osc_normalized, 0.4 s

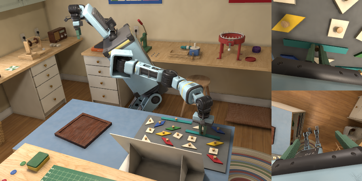R 390 -185 447, 0 0 -100, 0 -100 0, 110. L -338 714 31, -1 0 -100, 80 -60 0, 13. Base. Camera 110 1813 971, -6 -87 -48, -99 11 -8

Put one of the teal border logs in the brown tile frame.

[0.000, 0.000, 0.000, 0.000, 0.000, 0.000, -1.00, 0.012, -0.006, 0.124, 0.000, 0.000, 0.000, 1.00, 0.000, 0.000, 0.000]
